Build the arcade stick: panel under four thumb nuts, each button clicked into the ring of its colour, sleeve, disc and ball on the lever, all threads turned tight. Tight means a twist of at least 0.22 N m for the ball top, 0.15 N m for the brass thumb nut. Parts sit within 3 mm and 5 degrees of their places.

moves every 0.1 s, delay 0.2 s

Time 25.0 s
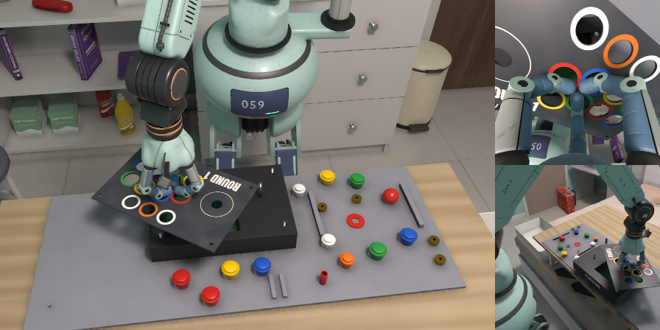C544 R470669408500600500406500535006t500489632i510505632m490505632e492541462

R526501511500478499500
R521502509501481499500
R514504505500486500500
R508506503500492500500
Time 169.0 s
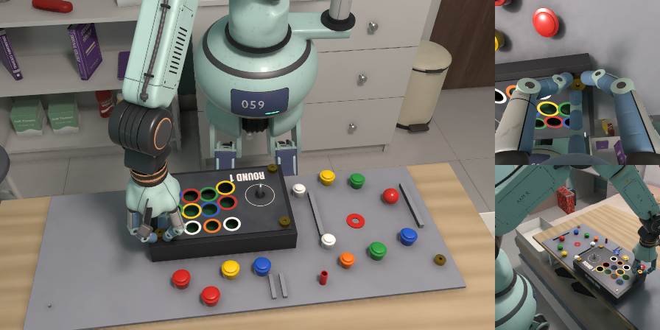C544 R460681392500600500419500558014t500485646i514505646m485506646e485557449

R500500501500501500500i482500492m513488492
hold
hold
Rt500508497i489497495m510491494
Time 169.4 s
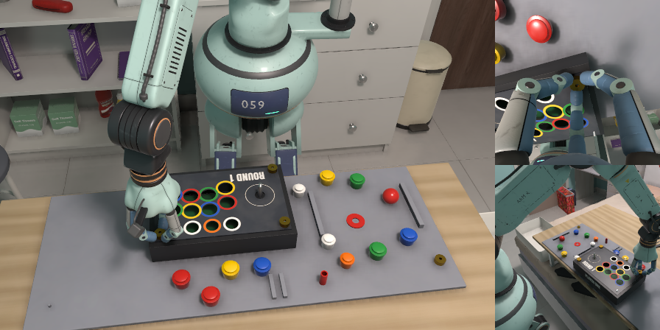C544 R460681392500600500422500562014t500485645i513505646m486507647e485557449

R500498501t500503499i495500498m504497498
R500492501t500499500i501501500m499500500
R501485500500499500500t500497500i502503500m497501500
R509479500500494500500t500495500i504503500m495502500
R520481500500487500500t500494500i506505500m494504500
R536489499500482500500t500495500i505505500
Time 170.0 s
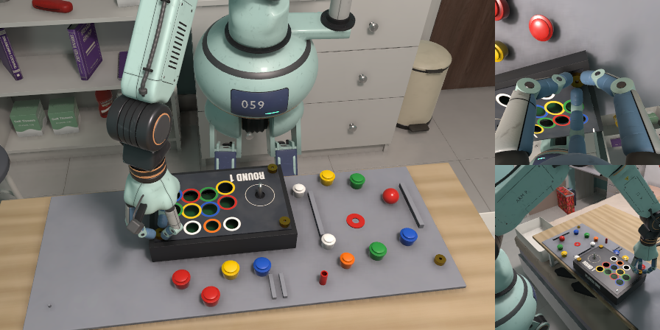C544 R460678392500600500422500562016t500484646i514505646m485507647e485555451

R551498498500478500500
R559503497500475500500t500498501m499502500
R561504497500473500500m500501500
R561505498501472499500i500501500
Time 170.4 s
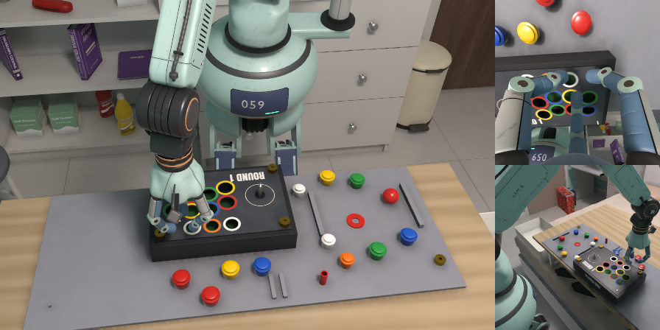C544 R478673391499600499407500536030t500477646i520511646m479511647e496550452

R560505498500471499500
R560505498500469500500
R560505498500468500500
R561505498500467499500
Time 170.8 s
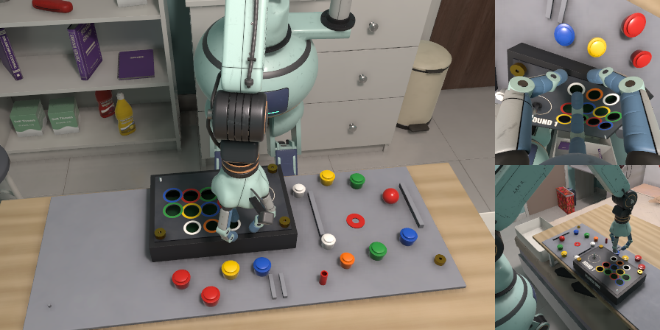C544 R504675390500600499400500495031t500476647i520511646m479512647e508550451

R559505497500467499500
R559505497500467500500
R559505498500468500500
R559504498500469500500
